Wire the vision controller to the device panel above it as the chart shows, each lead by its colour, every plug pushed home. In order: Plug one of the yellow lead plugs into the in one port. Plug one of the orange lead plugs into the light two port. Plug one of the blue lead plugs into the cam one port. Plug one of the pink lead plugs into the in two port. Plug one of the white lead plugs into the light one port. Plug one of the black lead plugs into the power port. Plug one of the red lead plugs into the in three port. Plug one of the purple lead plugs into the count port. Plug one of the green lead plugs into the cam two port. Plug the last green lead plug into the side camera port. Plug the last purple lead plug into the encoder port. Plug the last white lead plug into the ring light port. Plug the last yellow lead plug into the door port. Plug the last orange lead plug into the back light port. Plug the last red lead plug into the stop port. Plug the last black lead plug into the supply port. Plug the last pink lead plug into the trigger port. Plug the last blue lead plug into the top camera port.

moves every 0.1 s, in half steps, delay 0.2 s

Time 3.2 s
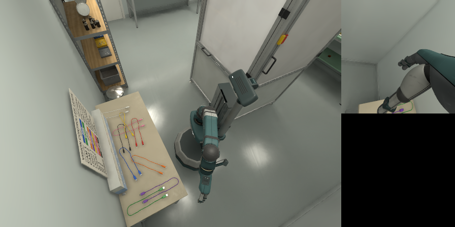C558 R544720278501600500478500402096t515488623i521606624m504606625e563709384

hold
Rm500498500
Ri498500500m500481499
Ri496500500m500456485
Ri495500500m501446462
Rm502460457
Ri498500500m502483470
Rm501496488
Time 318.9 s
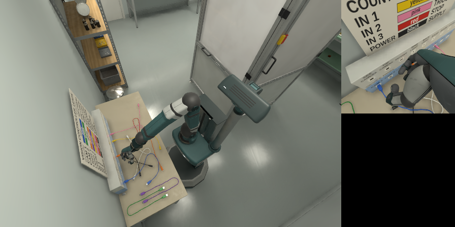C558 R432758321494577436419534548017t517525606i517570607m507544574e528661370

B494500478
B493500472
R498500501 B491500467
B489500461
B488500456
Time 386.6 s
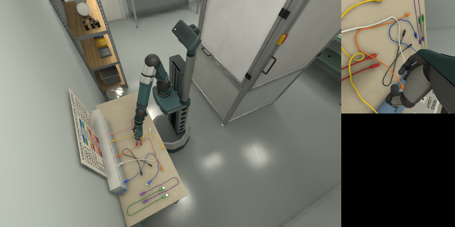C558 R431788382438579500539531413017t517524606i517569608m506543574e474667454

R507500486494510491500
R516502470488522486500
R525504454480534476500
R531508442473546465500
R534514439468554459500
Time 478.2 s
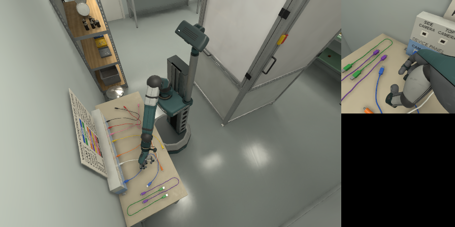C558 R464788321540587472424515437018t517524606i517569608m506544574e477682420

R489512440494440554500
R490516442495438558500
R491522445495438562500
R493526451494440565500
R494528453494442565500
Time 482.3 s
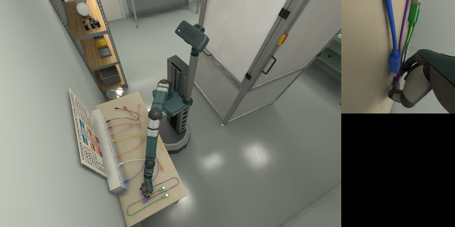C558 R452820279436558449562500421004t518532607i518559608m507544569e477729393

R500476500498500501500t501513493i502487493m500500497
R501466502m500500497
R503458503497498503500
R503446503495496509500
R504436505492494512500
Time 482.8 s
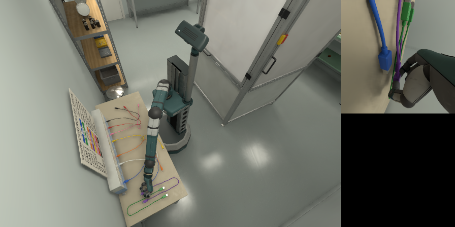C558 R452815279436557449562500422004t518532607i518559608m507544564e477724394

R507428506489492515500
R507422508485492521500
R508416510482490524500
R508414510482492524500
R510414509483492526500
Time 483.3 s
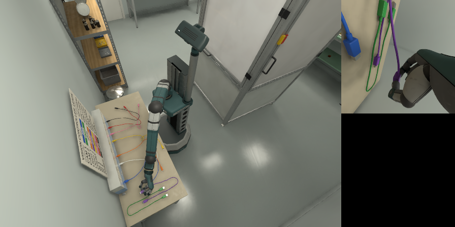C558 R454795281432541439567501426004t518532607i518559608m507544563e479710399

R510412509481492527500
R510412509481494527500
R508410510482496524500
R507408508482496524500
R509408507482496524500
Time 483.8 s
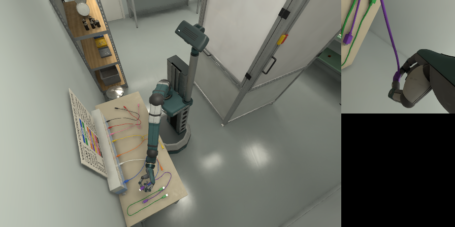C558 R457771283430512429572505430004t518532607i518559608m507544563e481698405

R509408507482498524500
R509406507483498522500
R510406509485500521500
R510406509485500521500
R509406507484500519500
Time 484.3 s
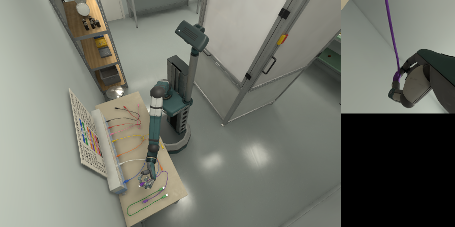C558 R460745285432486428572510431004t518532607i518559608m507544563e483689412

R509406507486500519500
R511404506486502519500
R512404508487502516500
R509404507486502514500
R509404507488502513500
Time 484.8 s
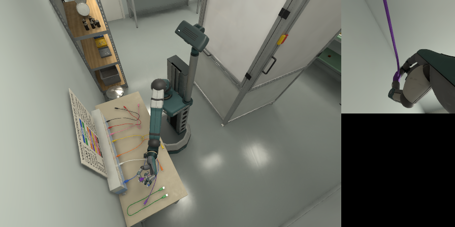C558 R463718287436465431569513429004t518532607i518559608m507544563e485682420

R511404506490502513500
R512404508490502513500
R512404508491502510500
R512402508492500507500
R512404508492500507500
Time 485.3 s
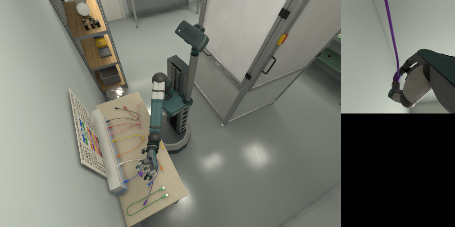C558 R466692289440451437567514427004t518532607i518559608m507544563e486676427

R512404508494500507500
R512404508496500506500
R515412511496500506500
R517424515495498504500
R521440520494498502500
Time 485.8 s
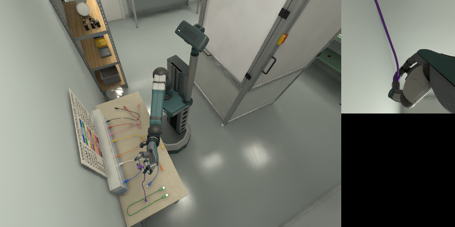C558 R469666291443444440566514426004t518532607i518559608m507544563e487672433

R523452525494498502500
R526468528494496502500
R530482531496496501500
R531492535496496501500
R532496537496494500500
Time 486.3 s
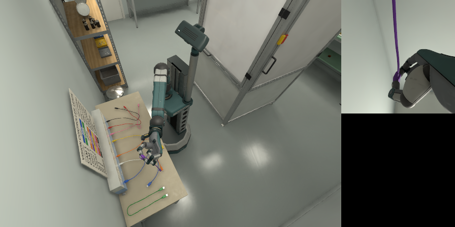C558 R475653298446440441567512427004t518532607i518559608m507544563e489669440

R534500536496494500500
R534500536496494501500
R532500537496494501500
R533500539496494500500
R533500539494494500500
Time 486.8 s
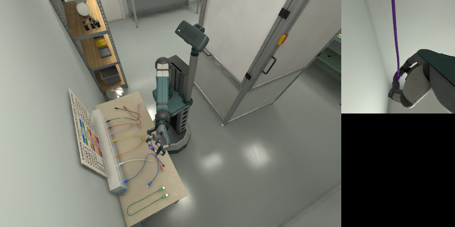C558 R484652307449438441570510430004t518532607i518559608m507544563e491665448

R532500537496494500500
R532500537496494500500
R531500539496494500500
R531500539496494500500
R529498540496494500500
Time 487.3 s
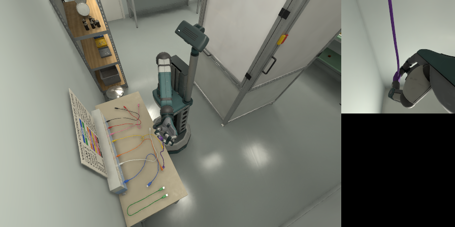C558 R493652318453435441574507433004t518532607i518559608m507544563e492663457

R527500541496494500500
R525500542496494500500
R524500544496494500500
R524500544496494500500
R524500544494494500500
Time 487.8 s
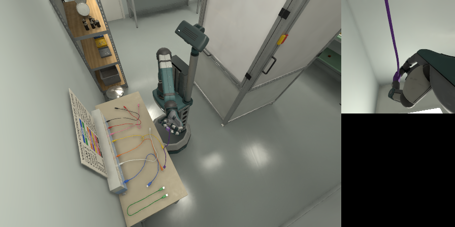C558 R501652329456433441578504438004t518532607i518559608m507544563e491661466

R523498542494494500500
R521498543496494500500
R524500544496494500500
R524500544496492500500
R523500541496492500500
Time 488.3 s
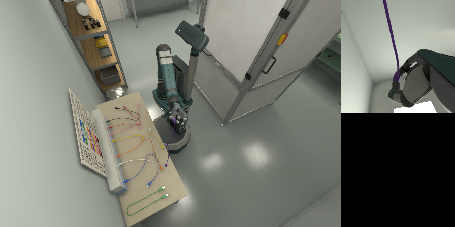C558 R507652341459431441581501442004t518532607i518559608m507544563e490661475

R519500538496494500500
R517498532496494500500
R515500526
R513500521497496499500
R508500514
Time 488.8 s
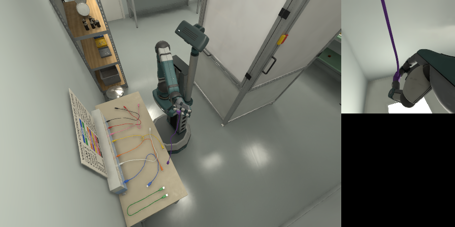C558 R512652351461429441585498447004t518532607i518559608m507544563e488661482

hold
R501500502
R500500500500500500500
hold
hold
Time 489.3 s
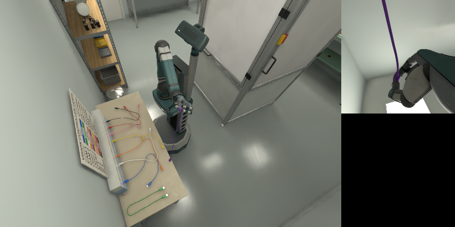C558 R514652353462428441585497448004t518532607i518559608m507544563e488661483

Rt502514492i502487494m500501499
B494500500
B481500500
B465500500
B453500500
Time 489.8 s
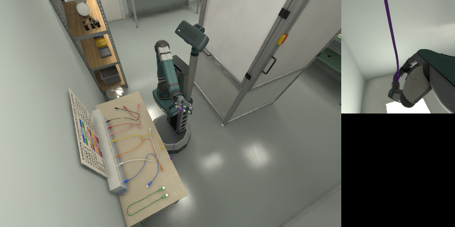C558 R514652354462429441585497448005t518532607i518559608m507545562e491661485

B445500500
B445500500
B449500500
B459500501
B472500501
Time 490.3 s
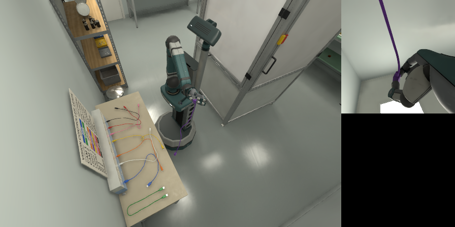C558 R536652370462428442585497448005t518532607i518559609m507545562e513661500

B488500500
B498500496
B501500491
B500500485
B500500479
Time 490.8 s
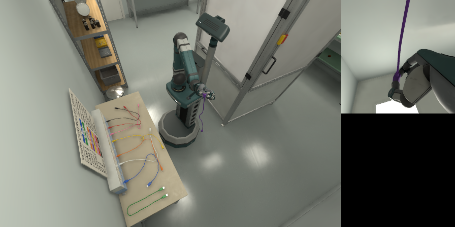C558 R543652375462428442585497448005t518532607i518559609m507545562e519661505

B500500472
R496500500 B500500466
B500500461
B500500456
B500500451
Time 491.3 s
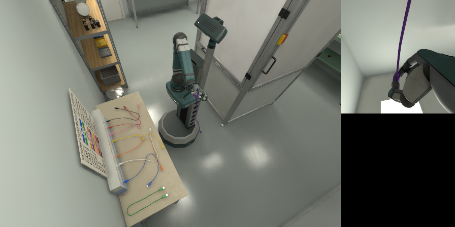C558 R531652375456428446580497439005t518532607i518559609m507545562e519661507

B500500446
B500500441
R498498501 B500500436
B500500432
R498500501 B500500429
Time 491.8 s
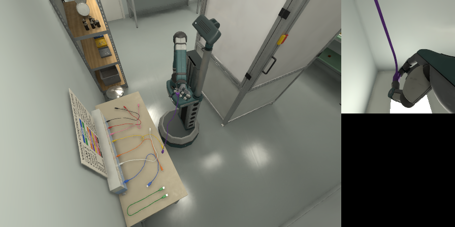C558 R505652378446428455566497425005t518532607i518559609m507545562e519661509

B500500425
B500500423
B500500421
B500500417
B500500415
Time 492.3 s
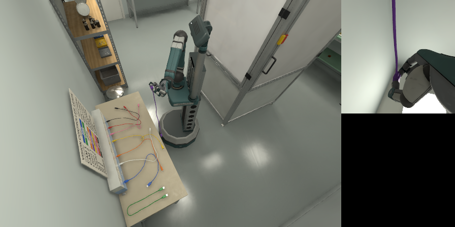C558 R471652390436428472543497410005t518532607i518559609m507545562e520661513

B500500415
B500500414
B500500413
B500500413
B500500414
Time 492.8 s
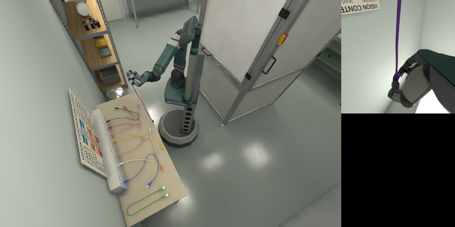C558 R437652416430428493512497401005t518532607i518559609m507545562e523661517

B500500415
B500500417
B500500418
B500500420
B500500423
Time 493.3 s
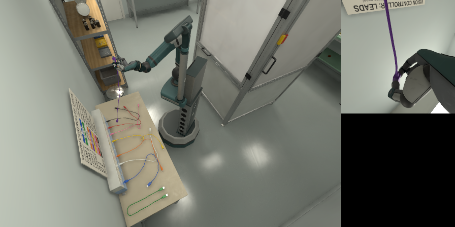C558 R414652450432428515481497402005t518532607i518559609m507545562e527661519

B500500427
B500500430
B500500433
B500500437
B500500442
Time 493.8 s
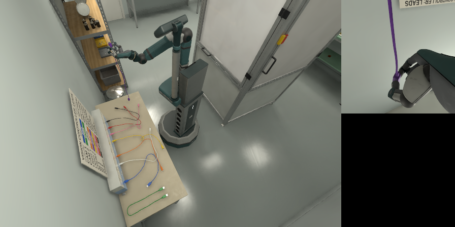C558 R403652485439428534454497411005t518532607i518559609m507545562e531661520

B500501447
B500501452
R500500500 B500501458
B500501463
B500501469
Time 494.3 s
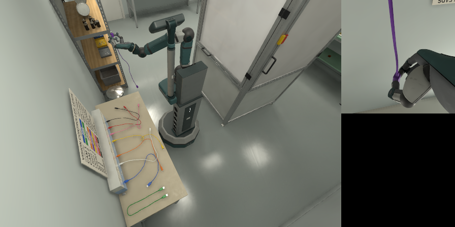C558 R402652512447428545437497422005t518532607i518559609m507545562e533661520

B500501475
R500498500 B500501481
B500501487
R501500497 B500501493
B501501500
